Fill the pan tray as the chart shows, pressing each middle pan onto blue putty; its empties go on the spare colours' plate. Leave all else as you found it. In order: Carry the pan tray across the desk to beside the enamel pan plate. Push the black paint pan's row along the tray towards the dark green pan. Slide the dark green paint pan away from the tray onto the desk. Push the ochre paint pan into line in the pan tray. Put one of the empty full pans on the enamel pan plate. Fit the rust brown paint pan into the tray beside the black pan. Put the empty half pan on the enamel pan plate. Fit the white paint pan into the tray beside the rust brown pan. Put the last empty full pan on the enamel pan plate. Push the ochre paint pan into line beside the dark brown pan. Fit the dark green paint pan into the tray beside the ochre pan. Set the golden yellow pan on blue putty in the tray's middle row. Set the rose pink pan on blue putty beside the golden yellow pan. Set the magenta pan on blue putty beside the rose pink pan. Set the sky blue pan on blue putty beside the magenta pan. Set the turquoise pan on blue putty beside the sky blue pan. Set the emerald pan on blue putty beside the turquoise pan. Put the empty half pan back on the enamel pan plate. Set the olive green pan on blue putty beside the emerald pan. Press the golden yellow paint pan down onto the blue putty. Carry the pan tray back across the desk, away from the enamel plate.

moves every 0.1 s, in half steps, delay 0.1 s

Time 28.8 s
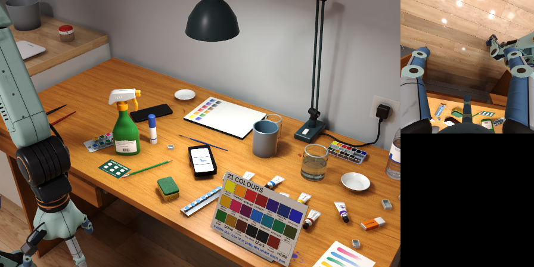C535 R428687408500600500435500576142t500418647i571541647m429541647e392553442

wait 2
R505498503499502498500
R515496508500502494500
R523494514499504490500
R530492518498506486500
R537488519499508482500
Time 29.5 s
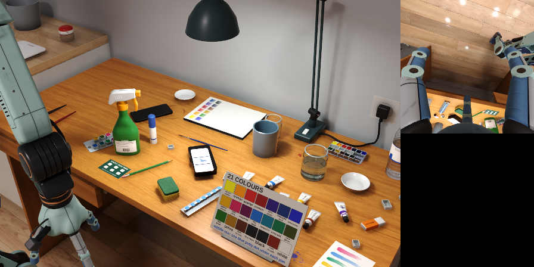C535 R431686410505600500437504577142t500418647i571541647m429541647e392553444

R542484521498510478500
R544480523495512476500
R543476521493516477500
R543472519491518476500
R538470516491520476500
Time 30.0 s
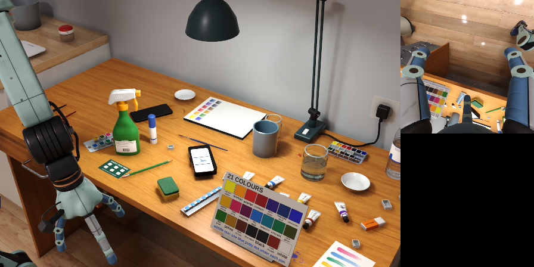C535 R444681416526596493449519584142t500418647i571541647m429541647e389549450

R529466513489524476500
R519464507486528481500
R512462505487528483500
R508462506487528485500
R503464510487528489500
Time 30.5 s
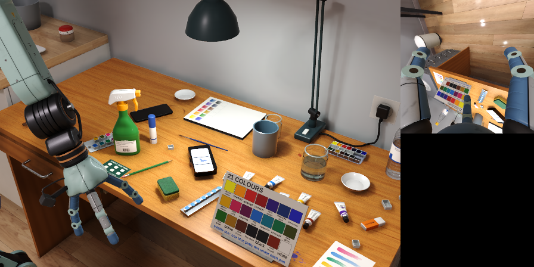C535 R450671418539588474476537589142t500418647i571541647m429541647e384545459

R498468515488526495500
R502474522492522502500
R509484533495516505500
R513492546498512509500
R511496559503510512500
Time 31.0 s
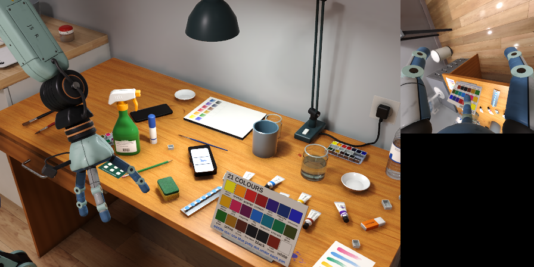C535 R451664424534585459494545589142t500418647i571541647m429541647e380542467

R504500572508508514500
R498504580513506515500
R492508588518502518500
R489508593520500517500
R488506597521500517500
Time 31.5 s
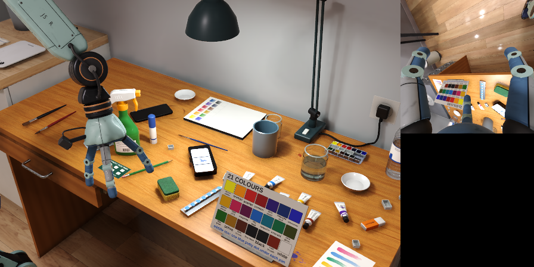C535 R450665445519592467492535593142t500418647i571541647m429541647e380543473

R486504598524498518500
R486502596525496516500
R486500589525494514500
R488498582524494512500
R491498571521494508500
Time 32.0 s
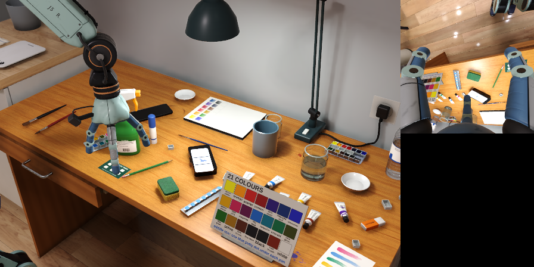C535 R446665472505599487485514598142t500418647i571541647m429541647e380543477

R492496559519496507500
R494496543514496506500
R496498528509498504500
R498498513
hold
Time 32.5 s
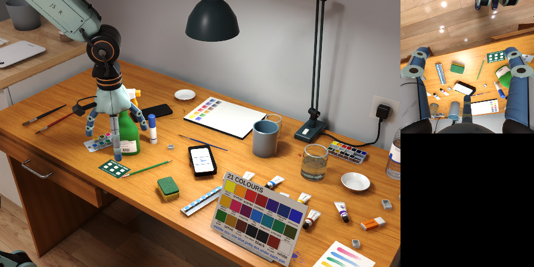C535 R444665485500600500482500598142t500418647i571541647m429541647e380543479

R500500500
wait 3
B501498500
B502496501
B502494502
B503492502
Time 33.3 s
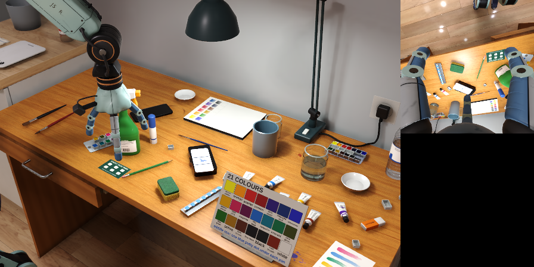C535 R444664485500600500482500598142t500418647i571541647m429541647e381543479

B504490502
B505488502
B506486503
B507484504
B508481504
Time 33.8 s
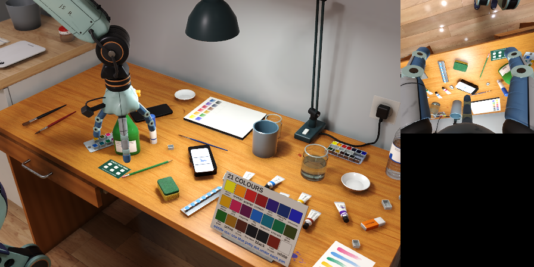C535 R450665483500600500481500598142t500418647i571541647m429541647e386543476

B509479504
B510478505
B510477506
B510475506
B511473506
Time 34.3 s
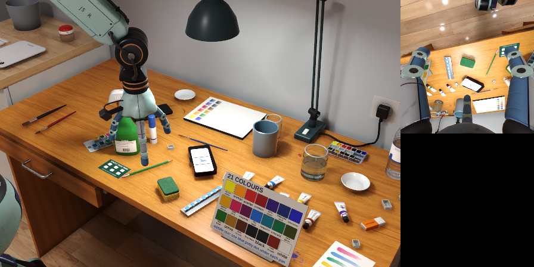C535 R461665480500600500479500598142t500418647i571541647m429541647e397543472

B512471506
B513470506
B514468507
B514467507
B515466508
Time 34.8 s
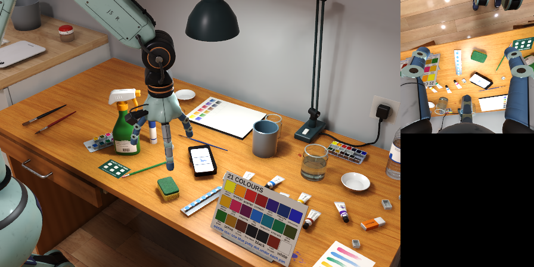C535 R476664475500600500477500597142t500418647i571541647m429541647e413543465

B515465508
B515464508
B516463508
B516463508
B517462508
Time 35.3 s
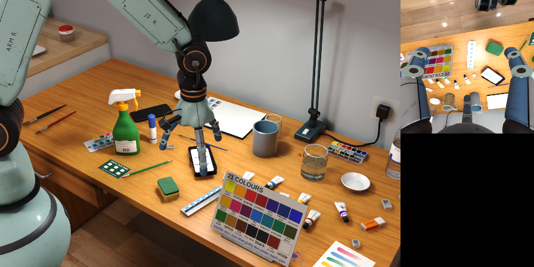C535 R496664470500600500474500596142t500418647i571541647m429541647e432543458

B517461509
B517460509
B517460509
B517460509
B517460509
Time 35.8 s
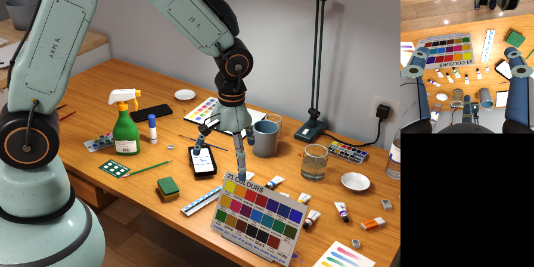C535 R517665465500600500470500596142t500418647i571541647m429541647e454543451

B517461509
B517461509
B517460508
B517461508
B516461509
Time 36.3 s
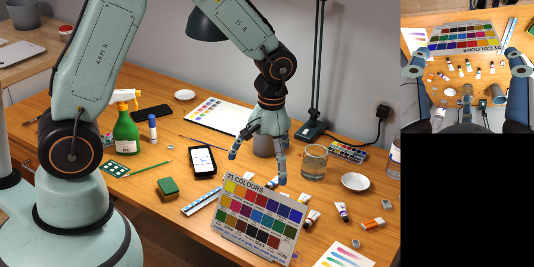C535 R538664460500600500467500594142t500418647i571541647m429541647e476543444

B516462509
B516463508
B516464508
B515465508
B515466508
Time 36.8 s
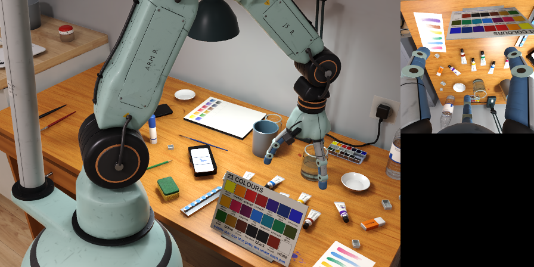C535 R559665457500600500464500593142t500418647i571541647m429541647e497543439

B514467507
B513468507
B513470507
B512471506
B512472506
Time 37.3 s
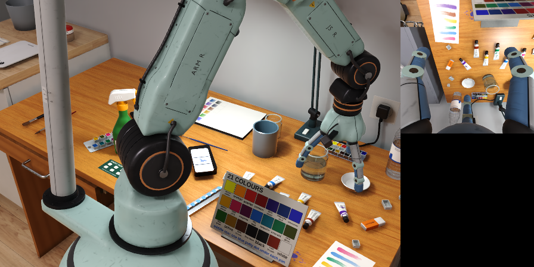C535 R577665454500600500462500592142t500418647i571541647m429541647e516543435

B511474506
B510477505
B509478504
B509480504
B508481504
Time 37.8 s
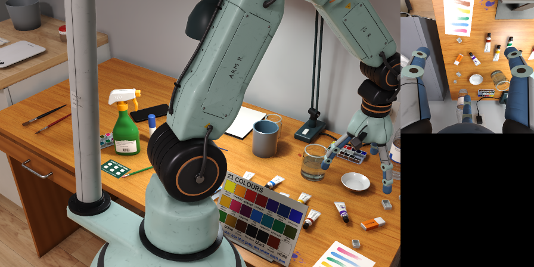C535 R591665452500600500460500592142t500418647i571541647m429541647e530543432

B507483504
B506486504
B505488503
B504489502
B504491502
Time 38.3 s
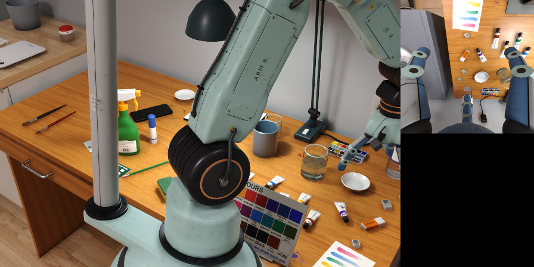C535 R600665452500600500458500591142t500418647i571541647m429541647e539543430

B503494502
B502496501
hold
hold
hold
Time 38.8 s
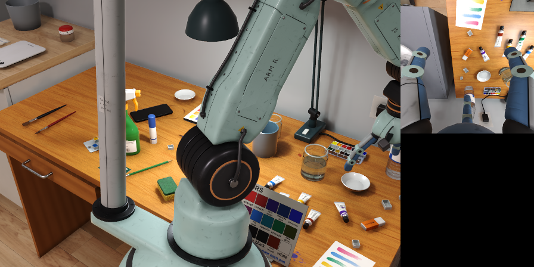C535 R603665451500600500458500591142t500418647i571541647m429541647e542543430

hold
hold
R503506522t500502500i498499500m502499500
R505510548t500512500i490494500m510494500
R508516570i490494500m510494500
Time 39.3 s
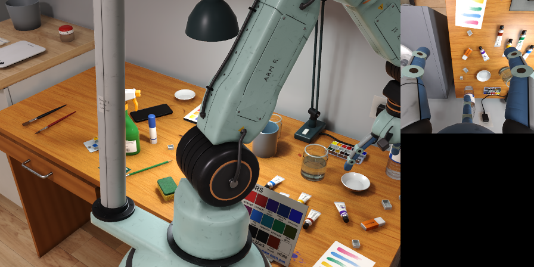C535 R603665453500600500458500591142t500418647i570541647m430541647e543544430

R510520584t500510500i491495500m509495500
R511524594t500507499i491495499m509495499
R511526596502502500500t500506500i491495500m509495500
R511528598t500505500i491495500m509495500
R511532598t500506500i496498500m504498500
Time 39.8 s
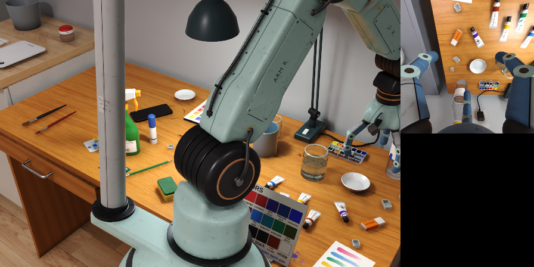C535 R606671476500600499458500591112t500434647i555532647m445532647e550551441

R511532598t500507500i496498500m504498500
R513532596502502500500t500502500i499499500m501499500
R515532596502504500500i493496500m507496500
R513532596502504500500t500501500i499499500m501499500
R511540592t500501500
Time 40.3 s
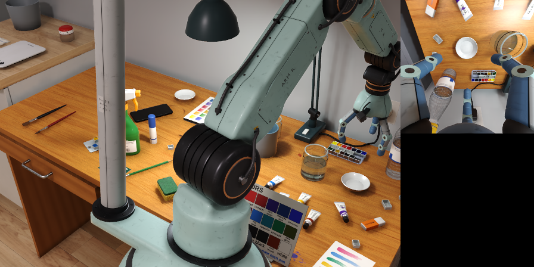C535 R609679503499600500460500592100t500440647i549528647m451528647e557566457

R508554586t500507500i495497500m505497500
R504566578t500503500i501501500m499501500
R502574568t500504500i496498500m504498500
R500572556502498498500t500499500i503502500m497502500
R499566544
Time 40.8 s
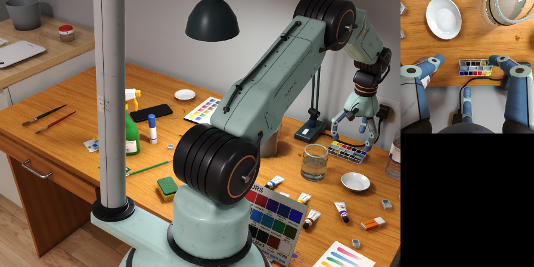C535 R610695526499600500461500592092t500444647i546527647m454527647e561587471

R499550530500498498500t500499500
R499536520500498500500
R498520510
hold
hold
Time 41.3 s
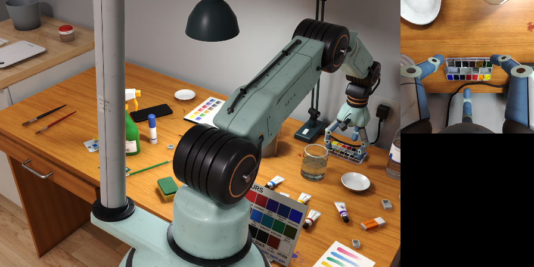C535 R610707534500600499460500591096t500444647i548528647m452528647e563600476

R498508500
R496520500
R498524500
R500524500
R500520500
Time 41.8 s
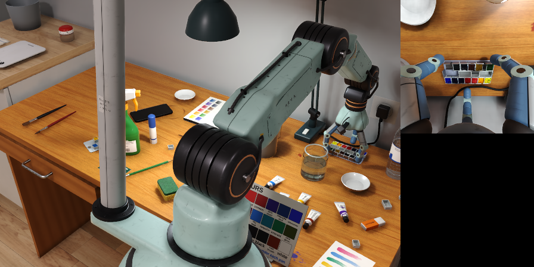C535 R609711534500600500460500591096t500444647i548528647m452528647e563602477

R500516500
R500510500
hold
hold
Rt500506500i495497500m505497500
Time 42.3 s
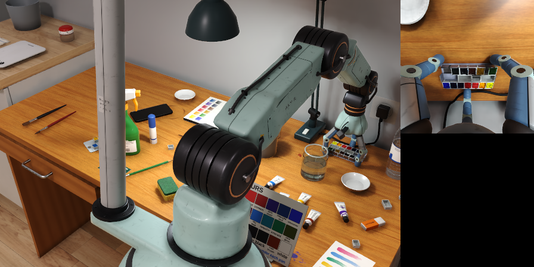C535 R609714534500600500460500591096t500444647i548528647m452528647e563605477

Rt500512500i490494500m510494500
Rt500512500i490494500m510494500
Rt500511500i490494500m510494500
R500500500500500500500t500512500i490494500m499501500
Rt500501500i499500500m502499500
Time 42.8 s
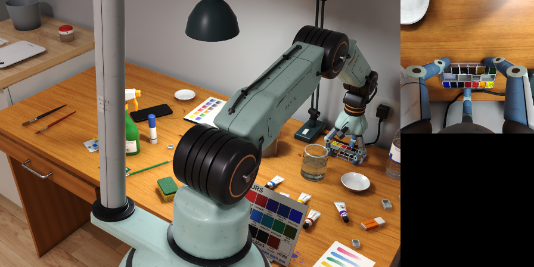C535 R609714534500600500460500591075t500456647i539522647m458524647e563604477

Rt500502499i495499499m508495499
Rt500504498i491496497m513492498
Rt500508498i488494497m515491498
Ri489495497
R500500502i491498498
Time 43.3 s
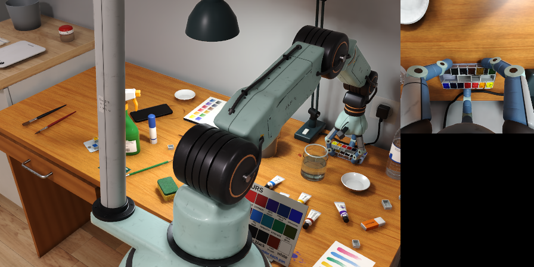C535 R609714534500600500460500591067t500461646i534517646m458524647e563604477

Ri493500499m515492498
Ri493501499
hold
Ri492501499m514491498
R500498500
R500494500
R500486500
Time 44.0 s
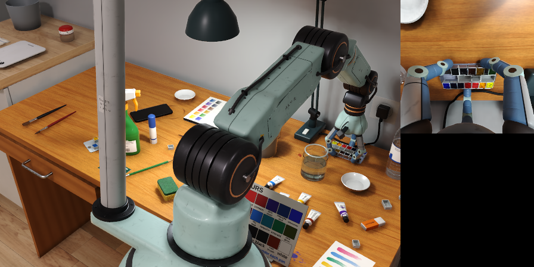C535 R609714534500600500460500591067t500461646i533516646m458524647e563605477

R500480498
R498470498i492502499m514490498
R498464498
R500476498
hold
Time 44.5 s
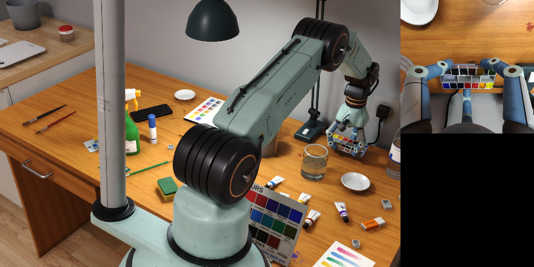C535 R609707534500600500460500591067t500461646i533517646m457524647e562600476

hold
hold
R498484498
R496468494
R494452488
R492440484
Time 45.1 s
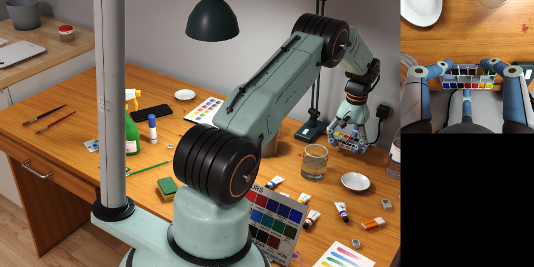C535 R609703533500600500460500591067t500461646i533517646m457524647e562596475

R489424476
R485414464
R479414451t500505499i493503499m514490497
R474418439
R470430429
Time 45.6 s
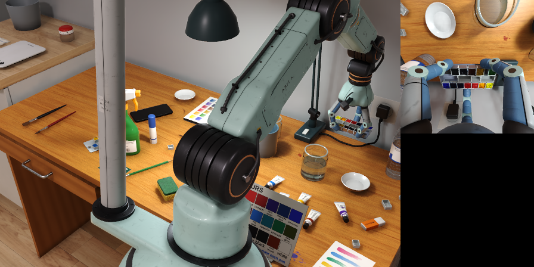C535 R605683525500600500460500592067t500461646i533517646m457524647e556576467

R468442419
R465454411
R465464407
R465472403
R465478403
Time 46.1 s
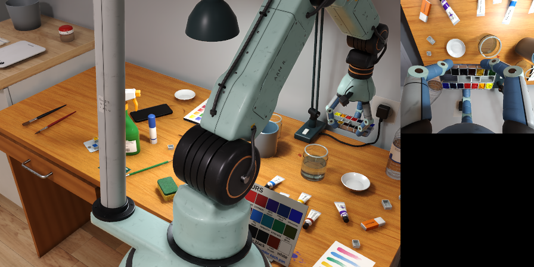C535 R596668502500600501460500591067t500461646i532518646m457523647e546555451

R467480401
R469482401t500504499i494502499m516491497
R469486401
R469488399
R471490399
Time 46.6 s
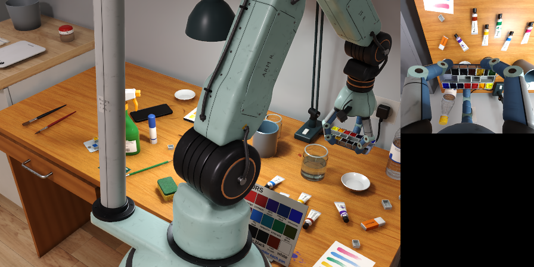C535 R587663475500600501460500591067t500461646i532518646m457523647e536542435

R471492399
R473492403
R473494407
R478494419
R482494432
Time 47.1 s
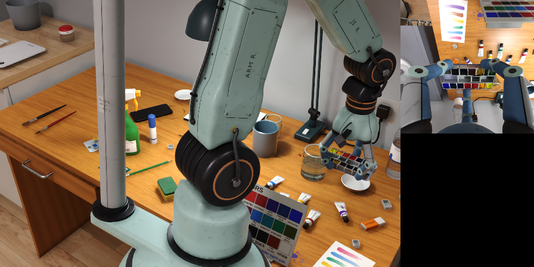C535 R580661447500600501460499591067t500461646i532518646m457524647e524536423

R487496448
R491498464
R495500482
R498500494
hold
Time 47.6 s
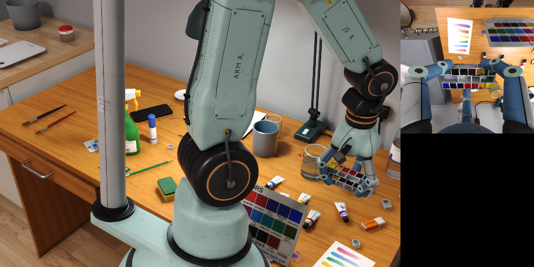C535 R576660435500600500460500591067t500461646i532518646m457524647e518534419

hold
hold
B500502500
B499504500
Rt499504499i495502500m516492497 B498506500
B498508500
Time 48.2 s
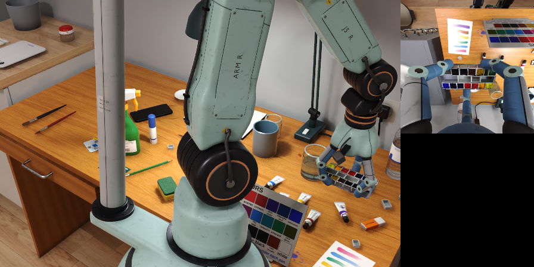C535 R575660435500600500460500591067t500461646i532518646m457524647e517534420

R500498500 B498509500
B499508500
B499507500
B499505500
hold
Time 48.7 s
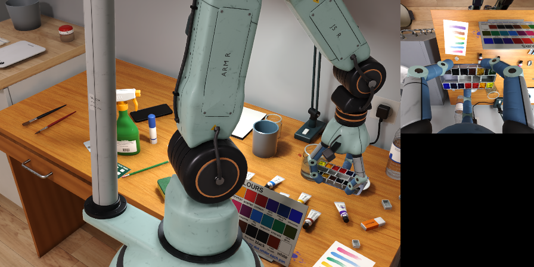C535 R571660437500600500460500591067t500462646i533518646m458525647e513534421

hold
hold
hold
Ri493502499m514490497 B500501500
B499502500
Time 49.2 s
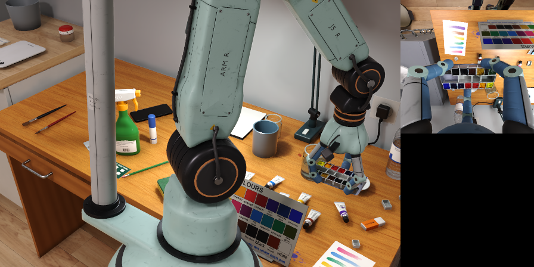C535 R571660437500600500460500591067t500462646i533518646m458525647e513534422

B499503501
hold
B500502500
B499503500
R500500500 B499504500
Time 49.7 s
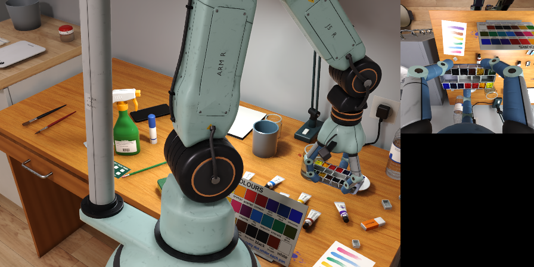C535 R570660437500600500459500591067t500462646i533518646m458524646e512534422

B499504500
B499503500
B499503500
B500504500
B500505500
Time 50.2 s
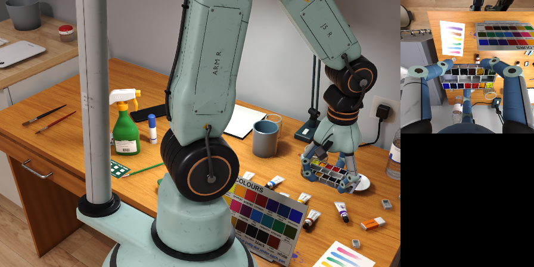C535 R568660438500600500459500591067t500462646i533518646m458524646e510534423

B499505500
B499505500
B499505500
B499505500
Rt499503500i493503499 B499505500
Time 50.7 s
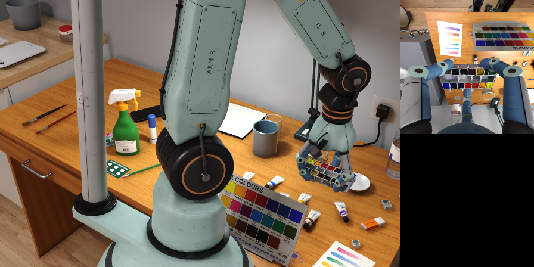C535 R565660439500600500459500591067t500462646i533518646m458524646e507534424

B499505500
B498505500
B498505500
B499505500
B499505500
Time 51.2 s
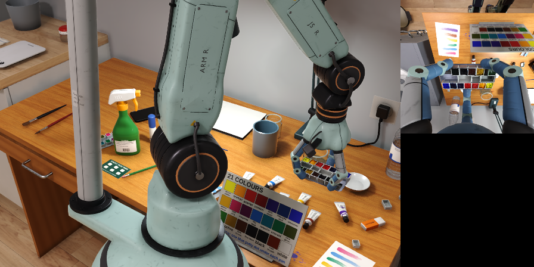C535 R563660440500600500459500591067t500461646i533518646m457524646e505534425

B499505500
B499505501
B499505501
B499505500
B499505500
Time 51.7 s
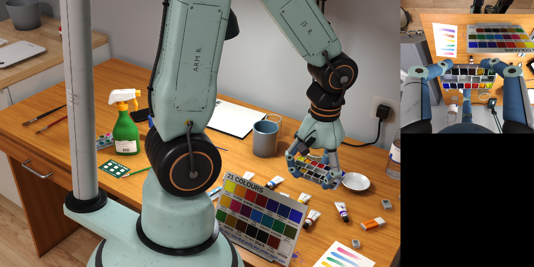C535 R560660441500600500459500591067t500461646i533518646m457524646e502534426

B499505500
B499504500
B499504500
B499504500
B499504500
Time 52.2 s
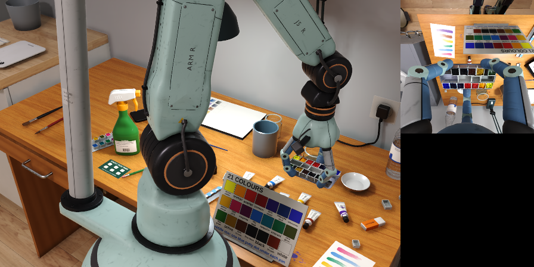C535 R558660442500600500459500591067t500461646i533518646m457524646e500534427

B499504500
B500503500
B500503500
B499503500
hold
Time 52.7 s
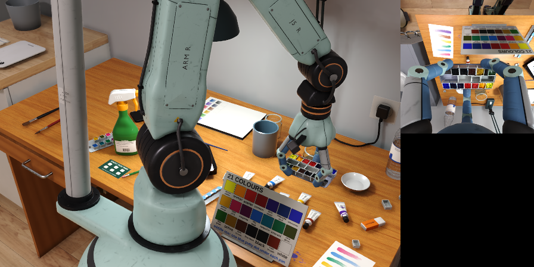C535 R556660443500600500459500591067t500461646i533518646m457524646e498534428

B500502500
hold
B500501500
B499501500
hold
